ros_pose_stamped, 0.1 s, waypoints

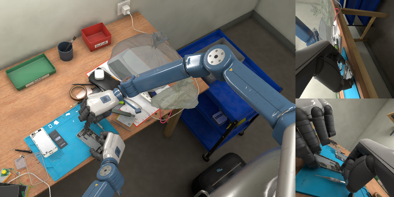R 748 129 27, 3 59 -81, 6 81 59, 0, tips 30 62 114, 25 67 177, 9 62 105, -15 57 94, -32 55 85. L 639 126 19, 72 19 -66, -26 96 -1, 39, tips 20 -24 176, 21 -105 178, 9 -62 94, -14 -59 85, -30 -58 76. Camera 178 408 1323, 35 -40 -85, -59 -79 13
right_pose: {position: {x: 0.7477, y: 0.1291, z: 0.0268}, orientation: {x: 0.035, y: 0.951, z: 0.308, w: 0.005}}
right_gripper: {position: 0.0000}
right_thumb: {thumb_x: 0.0297, thumb_y: 0.0624, thumb_z: 0.1141}
right_index: {index_x: 0.0245, index_y: 0.0673, index_z: 0.1766}
right_middle: {middle_x: 0.0085, middle_y: 0.0615, middle_z: 0.1053}
right_ring: {ring_x: -0.0145, ring_y: 0.0568, ring_z: 0.0938}
right_little: {little_x: -0.0316, little_y: 0.0552, little_z: 0.0848}
left_pose: {position: {x: 0.6388, y: 0.1261, z: 0.0191}, orientation: {x: -0.123, y: 0.903, z: 0.052, w: 0.408}}
left_gripper: {position: 0.0387}
left_thumb: {thumb_x: 0.0195, thumb_y: -0.0240, thumb_z: 0.1763}
left_index: {index_x: 0.0209, index_y: -0.1054, index_z: 0.1780}
left_middle: {middle_x: 0.0087, middle_y: -0.0624, middle_z: 0.0940}
left_ring: {ring_x: -0.0143, ring_y: -0.0587, ring_z: 0.0845}
left_little: {little_x: -0.0304, little_y: -0.0577, little_z: 0.0762}

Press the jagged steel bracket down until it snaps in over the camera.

right_pose: {position: {x: 0.7491, y: 0.1275, z: 0.0418}, orientation: {x: 0.124, y: 0.955, z: 0.268, w: 0.017}}
right_thumb: {thumb_x: 0.0297, thumb_y: 0.0627, thumb_z: 0.1141}
right_index: {index_x: 0.0236, index_y: 0.0689, index_z: 0.1774}
right_middle: {middle_x: 0.0085, middle_y: 0.0615, middle_z: 0.1052}
right_ring: {ring_x: -0.0146, ring_y: 0.0568, ring_z: 0.0937}
right_little: {little_x: -0.0316, little_y: 0.0552, little_z: 0.0847}
left_pose: {position: {x: 0.6389, y: 0.1264, z: 0.0169}, orientation: {x: -0.124, y: 0.905, z: 0.052, w: 0.405}}
left_gripper: {position: 0.0243}
left_thumb: {thumb_x: 0.0214, thumb_y: -0.0300, thumb_z: 0.1758}
left_index: {index_x: 0.0220, index_y: -0.0992, index_z: 0.1774}
left_middle: {middle_x: 0.0087, middle_y: -0.0624, middle_z: 0.0938}
left_ring: {ring_x: -0.0147, ring_y: -0.0591, ring_z: 0.0844}
left_little: {little_x: -0.0297, little_y: -0.0576, little_z: 0.0759}
